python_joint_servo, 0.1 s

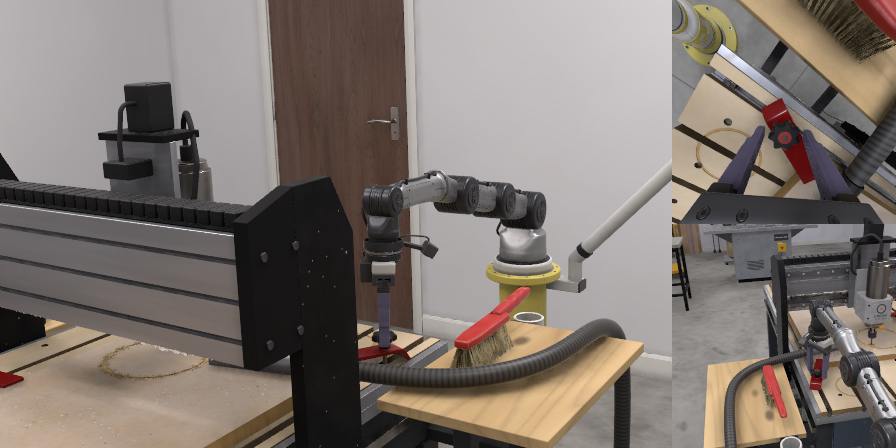R joints -3 72 -5 20 0 90 60, 658 30 928, 6 1 -100, 84 53 5, 55. Camera 1885 838 1468, -79 -58 -22, -58 81 -5
arm.servo_j([-0.044, 1.256, -0.089, 0.355, 0.005, 1.563, 1.050])
arm.gripper.move(0.055)

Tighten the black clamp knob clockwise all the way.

arm.servo_j([-0.046, 1.277, -0.102, 0.332, -0.001, 1.582, 0.580])
